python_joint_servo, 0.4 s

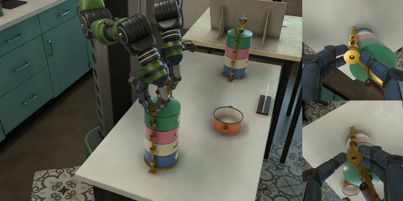R joints -1 33 79 13 -74 161, 713 -183 284, -1 1 -100, -93 -36 1, 19, tips 0 -18 145, 12 18 146, -12 18 146. L joints -31 28 87 -14 -78 -160, 614 -62 285, -1 1 -100, 99 -15 -1, 18, tips 0 19 145, 12 -17 146, -12 -17 146. Torso joints 712. Base. Camera 1447 -548 842, -75 37 -55, 44 90 0
right.servo_j([-0.022, 0.568, 1.384, 0.231, -1.296, 2.813])
right.gripper.move(0.019)
right.move_thumb(0.000, -0.018, 0.145)
right.move_index(0.012, 0.018, 0.146)
right.move_middle(-0.012, 0.018, 0.146)
left.servo_j([-0.535, 0.490, 1.513, -0.251, -1.358, -2.790])
left.gripper.move(0.018)
left.move_thumb(0.000, 0.019, 0.145)
left.move_index(0.012, -0.017, 0.146)
left.move_middle(-0.012, -0.017, 0.146)
torso.move(0.712)
base.move(0.000, 0.000, 0.000)

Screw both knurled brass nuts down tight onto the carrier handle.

right.servo_j([0.027, 0.631, 1.273, 0.551, -1.464, 2.267])
right.gripper.move(0.024)
right.move_thumb(0.000, -0.021, 0.145)
right.move_index(0.012, 0.022, 0.146)
right.move_middle(-0.012, 0.022, 0.147)
left.servo_j([-0.584, 0.546, 1.420, -0.561, -1.532, -2.267])
left.gripper.move(0.025)
left.move_thumb(0.000, 0.022, 0.145)
left.move_index(0.012, -0.020, 0.146)
left.move_middle(-0.012, -0.020, 0.146)
